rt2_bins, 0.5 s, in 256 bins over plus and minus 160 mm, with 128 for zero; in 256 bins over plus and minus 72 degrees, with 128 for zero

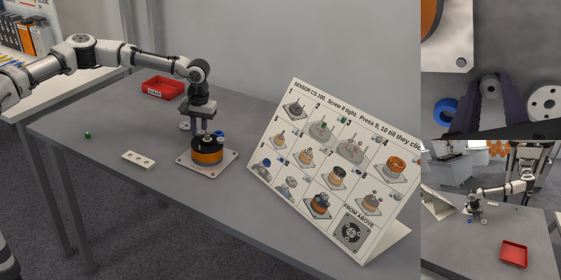R 761 -309 18, 0 0 -100, -26 96 0, 23. Base. Camera -76 -909 693, 69 46 -57, 55 -83 0

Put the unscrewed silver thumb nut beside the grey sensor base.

0 128 128 127 128 128 128 167 128 128 128
